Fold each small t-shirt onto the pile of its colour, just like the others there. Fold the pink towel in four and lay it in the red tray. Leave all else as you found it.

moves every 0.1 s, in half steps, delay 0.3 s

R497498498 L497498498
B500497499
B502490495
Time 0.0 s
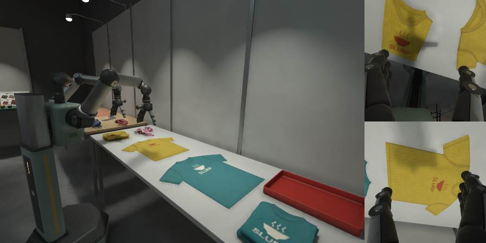C513 R435574571500600500416500554126t500425645i523574647m500574647r477574647e394496506 L359574636500600500585500447126t500576645i523426647m500426647r477426647e281496630

R498498499 L498500499 B503480490
B505469485
B506460481
B507452476
B507447474
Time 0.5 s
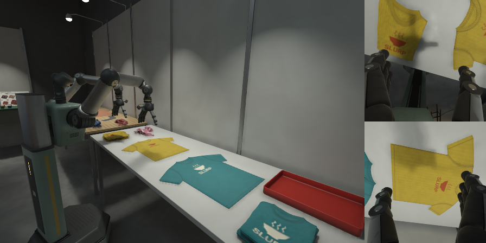C513 R442574564500600500417500556126t500425645i523574647m500574647r477574647e401496500 L367574631501600500583500444126t500576645i523426647m500426647r477426647e290496627

B507442472
B507439470
B508438469
B508440470
B508441471
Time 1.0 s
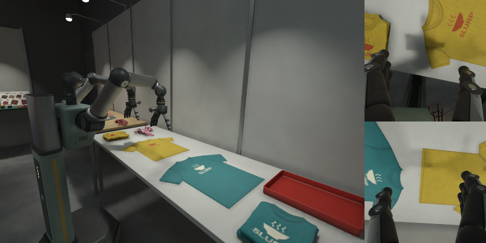C513 R471574534500600500423500564126t500425645i523574647m500574647r477574647e422496474 L403574608500600500577500436126t500576645i523426647m500426647r477426647e326496612

B507446474
B506452476
R494496501 B505459479
B505468484
B504478489
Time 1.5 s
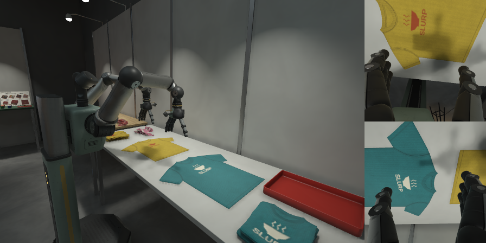C513 R497575500500600501431500572126t500425645i523574647m500574647r477574647e442496446 L437574581500600500570500429126t500576645i523426647m500426647r477426647e360496594

B502487494
hold
hold
hold
hold
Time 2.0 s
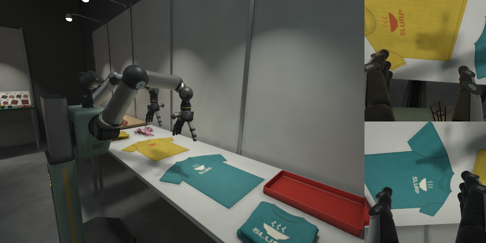C513 R505574488500600501433500574126t500425645i523574647m500574647r477574647e448495436 L448574571500600500567500426126t500576645i523426647m500426647r477426647e371496586

hold
hold
hold
hold
hold
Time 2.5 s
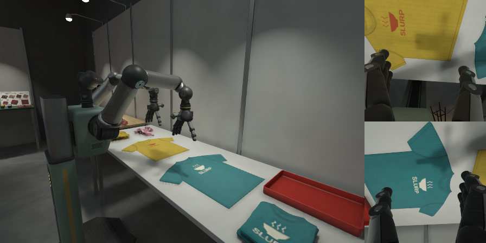C513 R505575488500600500433500574126t500425645i523574647m500574647r477574647e448496436 L448574571500600500567500426126t500576645i523426647m500426647r477426647e372496586

R497492501e502494504 L497492501e504496498
R498480499e502482504 L498480499e505484496
R498466499e503468502 L497466498e504470498
R496452500e502458504 L496454500e503460495
R496442500e499452509 L494444501e501454491
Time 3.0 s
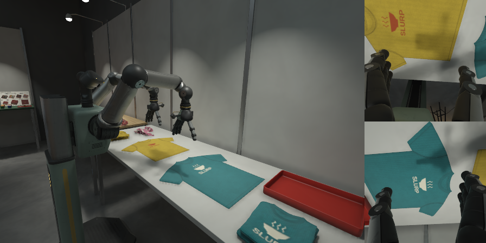C513 R505573488500600500433500574126t500425645i523574647m500574647r477574647e448494436 L448572571500600500567500426126t500576645i523426647m500426647r477426647e372494586

R497450501e500456507 L496450500e503458492
R497456501e504460505 L497458501e505462496
R497460501e505462503 L499460502e506462499
R497458501e503460502 L497458501e504460498
R496460500e503460502 L497460498e504462498
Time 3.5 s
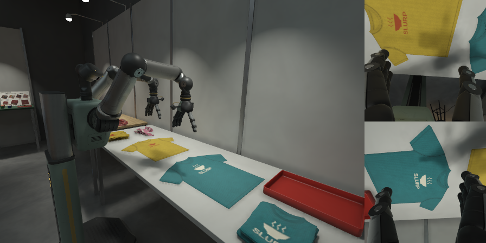C513 R505560488500600500433500574126t500425645i523574647m500574647r477574647e447482437 L448560571500600500567500426126t500576645i523426647m500426647r477426647e371482585

R496458500e502460504 L496458500e504462498
R497456501e502460504 L496458500e504462498
R497458501e502460504 L497458501e504462498
R497460501e503460502 L497462501e506464499
R496466500e506464501 L497468501e505464503
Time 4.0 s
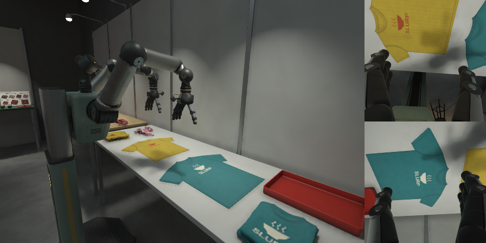C513 R505548488500600501433500574126t500425645i523574647m500574647r477574647e447471436 L448547571500600500567500426126t500576645i523426647m500426647r477426647e371471585

R496478500e508472498 L496478500e506472506
hold
hold
R497498501
hold
